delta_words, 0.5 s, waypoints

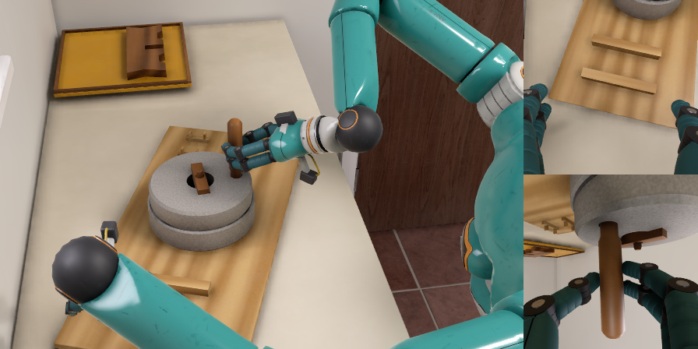R -43 721 1022, -80 43 41, -45 1 -89, 20, tips 0 -18 145, 12 19 146, -12 18 146. L -190 753 698, 0 82 57, 100 1 -1, 126, tips 0 75 145, 12 -75 147, -12 -74 147. Base. Camera 878, 0 61 79, 100 0 0

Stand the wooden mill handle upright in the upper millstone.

R down 8 tipaway 0 close 15t500505498i500496499m500497499 L right 0t500500500i500500500m500500500 B500500500
